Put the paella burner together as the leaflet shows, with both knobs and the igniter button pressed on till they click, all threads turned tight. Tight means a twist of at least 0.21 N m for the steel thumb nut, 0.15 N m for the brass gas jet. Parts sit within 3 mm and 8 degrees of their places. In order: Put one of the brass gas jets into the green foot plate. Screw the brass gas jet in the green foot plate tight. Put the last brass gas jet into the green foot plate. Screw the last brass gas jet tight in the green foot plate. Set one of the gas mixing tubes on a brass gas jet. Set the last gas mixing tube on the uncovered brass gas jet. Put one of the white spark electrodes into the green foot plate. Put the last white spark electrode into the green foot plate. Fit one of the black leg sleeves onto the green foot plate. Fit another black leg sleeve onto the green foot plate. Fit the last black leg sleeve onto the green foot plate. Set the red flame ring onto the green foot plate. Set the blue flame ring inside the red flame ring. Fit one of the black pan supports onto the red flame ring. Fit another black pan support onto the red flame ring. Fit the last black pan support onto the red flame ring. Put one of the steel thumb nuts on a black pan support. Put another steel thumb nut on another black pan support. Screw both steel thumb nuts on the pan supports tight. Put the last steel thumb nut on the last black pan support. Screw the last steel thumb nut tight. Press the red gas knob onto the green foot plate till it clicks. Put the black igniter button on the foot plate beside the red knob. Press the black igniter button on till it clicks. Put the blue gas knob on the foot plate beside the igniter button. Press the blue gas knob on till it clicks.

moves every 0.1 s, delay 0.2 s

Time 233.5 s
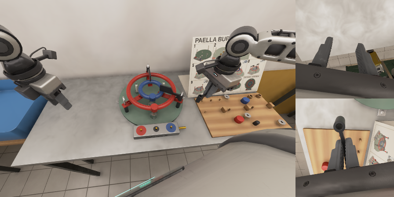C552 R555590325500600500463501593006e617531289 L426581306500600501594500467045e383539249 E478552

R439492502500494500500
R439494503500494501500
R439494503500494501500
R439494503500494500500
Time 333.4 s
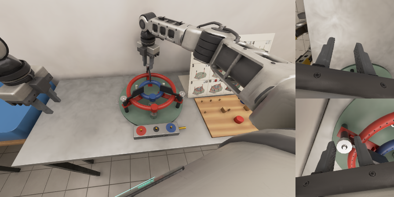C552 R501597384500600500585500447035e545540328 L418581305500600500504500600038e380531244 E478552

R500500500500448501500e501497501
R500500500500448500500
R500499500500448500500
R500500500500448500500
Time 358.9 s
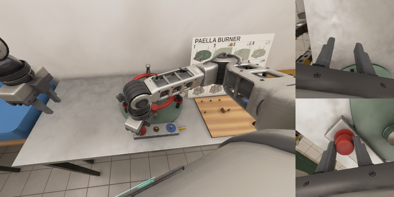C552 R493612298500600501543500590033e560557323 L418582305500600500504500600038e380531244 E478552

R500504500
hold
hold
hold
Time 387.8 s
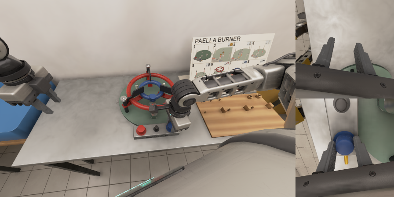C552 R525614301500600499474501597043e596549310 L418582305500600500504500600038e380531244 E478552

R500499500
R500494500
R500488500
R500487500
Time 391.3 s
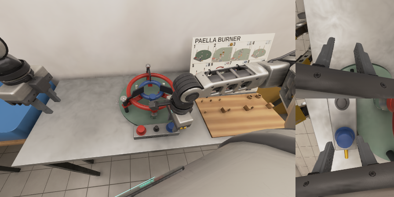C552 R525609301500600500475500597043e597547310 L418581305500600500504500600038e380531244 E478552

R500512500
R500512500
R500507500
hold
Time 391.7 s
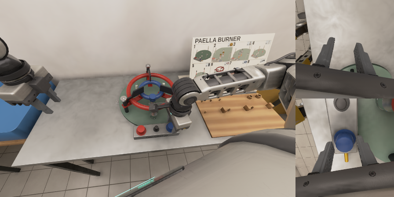C552 R525614301500600500475500597043e597549309 L418581305500600500504500600038e380531244 E478552

hold
R500500500500500500460
R500501500500500500460
R500501500500500500466
hold
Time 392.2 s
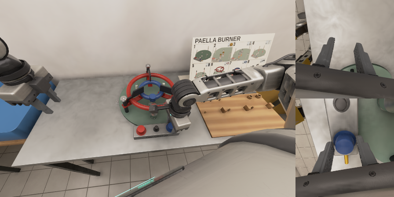C552 R525614301500600500474500597033e597549309 L418581305500600500504500600038e380531244 E478552

hold
hold
R500499500
R500498500
hold
hold
R500500500
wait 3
R500500500500500500511
hold
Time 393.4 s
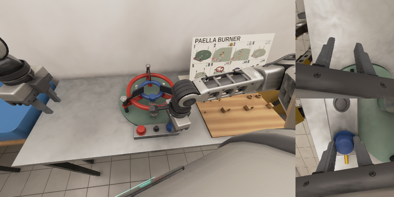C552 R525614301500600500475500597033e597549309 L418581305500600500504500600038e380531244 E478552

hold
hold
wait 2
R500491500
R500480500
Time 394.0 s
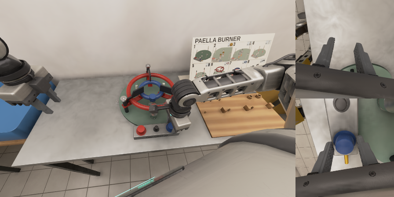C552 R525614301500600500475500597044e597549309 L418581305500600500504500600038e380531244 E478552

R501470502
R501465505500501501540
R502467511499503502540
R504472517499505503540
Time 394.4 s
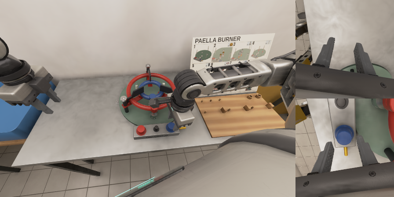C552 R526600302498600500476500597079e598544310 L418581305500600500504500600038e380531244 E478552

R511473527499508507500
R519473535498512510500
R530476532498516513500
R538481525499518514500
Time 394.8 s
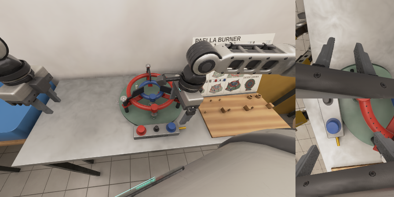C552 R531590313489599498488501599104e608536302 L418581305500600500504500600038e380531244 E478552

R546484516501519514500
R551485510502519515500e527473422
R552486508503519515500e517479423
R550488509503519514500
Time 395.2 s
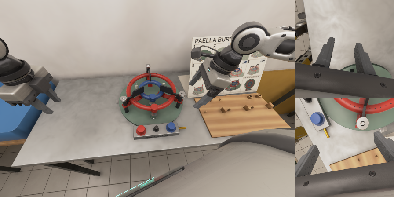C552 R550582321467594504515501599104e623524272 L418581305500600500504500600038e380531244 E478552

R539494509503515511500
R525499508502510507500
R512501505501505503500
R504501502
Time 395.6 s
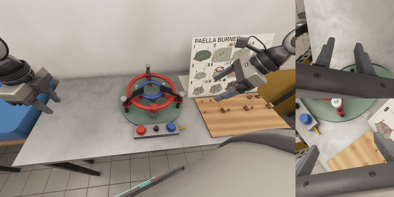C552 R567579325454587518537501593104e624520251 L418582305500600500504500600038e380531244 E478552

hold
R500500500
hold
hold
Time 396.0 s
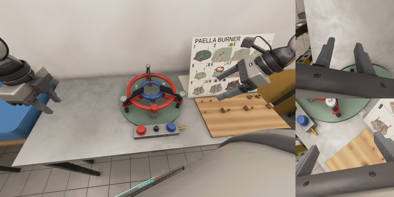C552 R568579325454587519539501592104e624520251 L418582305500600500504500600038e380531244 E478552

hold
hold
hold
hold
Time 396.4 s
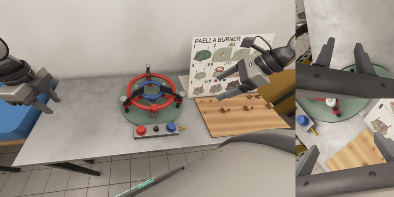C552 R568579325454587519538501592104e624520251 L418582305500600500504500600038e380531244 E478552

hold
hold
hold
hold
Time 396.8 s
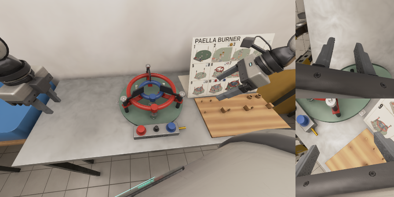C552 R568579325454587519538501592104e624520251 L418582305500600500504500600038e380531244 E478552

done
